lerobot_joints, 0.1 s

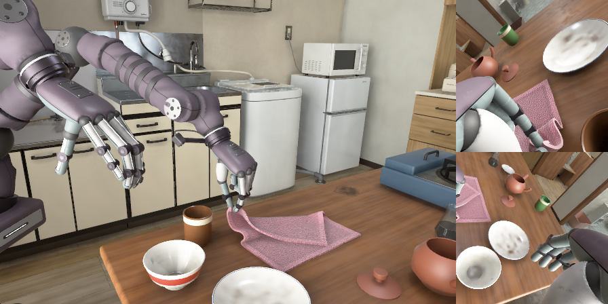R joints -27 10 4 112 -52 45 58, 576 -76 243, 0 0 -100, 100 0 0, 114, tips 15 -24 137, 21 109 141, 4 109 141, -13 110 136, -28 111 118. L joints 0 38 8 83 -22 27 -13, 744 183 79, 4 4 -100, -88 47 -2, 0, tips 14 -32 140, 15 -47 142, 7 -37 65, -9 -36 58, -23 -36 52. Torso joints 332. Camera 893 -524 442, -22 93 -30, 97 23 1
{"right_j1.pos": -26.9, "right_j2.pos": 10.2, "right_j3.pos": 4.2, "right_j4.pos": 111.5, "right_j5.pos": -51.9, "right_j6.pos": 44.8, "right_j7.pos": 58.0, "right_grip.pos": 100, "right_thumb_x.pos": 15.1, "right_thumb_y.pos": -24.4, "right_thumb_z.pos": 137.4, "right_index_x.pos": 21.1, "right_index_y.pos": 109.2, "right_index_z.pos": 140.6, "right_middle_x.pos": 3.9, "right_middle_y.pos": 109.5, "right_middle_z.pos": 140.5, "right_ring_x.pos": -12.5, "right_ring_y.pos": 110.0, "right_ring_z.pos": 135.9, "right_little_x.pos": -28.1, "right_little_y.pos": 111.1, "right_little_z.pos": 118.1, "left_j1.pos": -0.4, "left_j2.pos": 37.7, "left_j3.pos": 8.1, "left_j4.pos": 83.2, "left_j5.pos": -21.8, "left_j6.pos": 26.5, "left_j7.pos": -13.5, "left_grip.pos": 0, "left_thumb_x.pos": 14.3, "left_thumb_y.pos": -32.3, "left_thumb_z.pos": 139.8, "left_index_x.pos": 15.0, "left_index_y.pos": -47.1, "left_index_z.pos": 141.9, "left_middle_x.pos": 7.1, "left_middle_y.pos": -37.5, "left_middle_z.pos": 65.3, "left_ring_x.pos": -9.2, "left_ring_y.pos": -36.1, "left_ring_z.pos": 57.7, "left_little_x.pos": -23.2, "left_little_y.pos": -35.7, "left_little_z.pos": 51.9, "t1.pos": 332.4}

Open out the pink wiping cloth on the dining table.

{"right_j1.pos": -26.9, "right_j2.pos": 10.3, "right_j3.pos": 4.2, "right_j4.pos": 111.5, "right_j5.pos": -51.9, "right_j6.pos": 44.8, "right_j7.pos": 58.0, "right_grip.pos": 100, "right_thumb_x.pos": 15.1, "right_thumb_y.pos": -24.4, "right_thumb_z.pos": 137.4, "right_index_x.pos": 21.1, "right_index_y.pos": 109.2, "right_index_z.pos": 140.6, "right_middle_x.pos": 3.9, "right_middle_y.pos": 109.5, "right_middle_z.pos": 140.5, "right_ring_x.pos": -12.6, "right_ring_y.pos": 110.0, "right_ring_z.pos": 135.9, "right_little_x.pos": -28.1, "right_little_y.pos": 111.1, "right_little_z.pos": 118.2, "left_j1.pos": 2.8, "left_j2.pos": 36.3, "left_j3.pos": 7.3, "left_j4.pos": 89.7, "left_j5.pos": -19.4, "left_j6.pos": 22.0, "left_j7.pos": -13.8, "left_grip.pos": 0, "left_thumb_x.pos": 18.2, "left_thumb_y.pos": -62.5, "left_thumb_z.pos": 127.6, "left_index_x.pos": 21.6, "left_index_y.pos": -15.3, "left_index_z.pos": 122.7, "left_middle_x.pos": 7.0, "left_middle_y.pos": -37.5, "left_middle_z.pos": 65.1, "left_ring_x.pos": -9.2, "left_ring_y.pos": -35.6, "left_ring_z.pos": 57.7, "left_little_x.pos": -23.1, "left_little_y.pos": -35.1, "left_little_z.pos": 52.0, "t1.pos": 332.4}
